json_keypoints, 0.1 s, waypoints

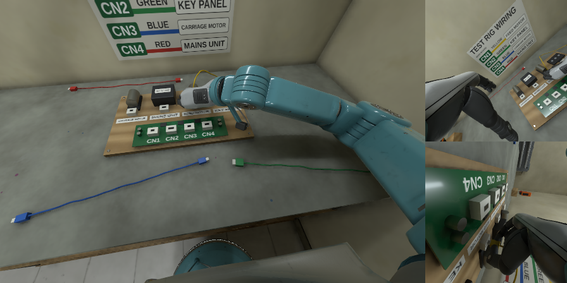R 611 -8 838, 80 4 -60, -2 100 3, 3, tips 17 33 106, 18 58 108, 6 45 63. L 475 216 1105, 0 0 -100, -100 0 0, 96, tips 15 12 123, 21 -106 124, 4 -106 125. Base. Camera 237 -11 1142, 56 -8 -83, -15 -99 0
{"right": {"points": [515.8, -12.6, 910.9, 611.5, -19.5, 838.0, 611.0, 3.4, 838.8], "thumb": [17.2, 33.4, 106.4], "index": [18.2, 57.9, 108.5], "middle": [6.4, 44.7, 62.7]}, "left": {"points": [475.1, 215.9, 1225.0, 417.1, 215.8, 1105.1, 533.1, 215.9, 1105.0], "thumb": [15.1, 12.0, 123.1], "index": [21.2, -105.7, 124.2], "middle": [4.1, -106.2, 125.3]}, "base": [0.0, 0.0, 0.000]}

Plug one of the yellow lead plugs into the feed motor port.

{"right": {"points": [516.2, -11.1, 905.4, 611.2, -18.4, 831.8, 611.3, 1.9, 832.7], "thumb": [20.2, 48.4, 98.4], "index": [21.2, 43.0, 99.5], "middle": [6.4, 44.8, 63.5]}, "left": {"points": [475.7, 216.1, 1225.0, 417.6, 216.1, 1105.0, 533.6, 216.2, 1104.9]}}
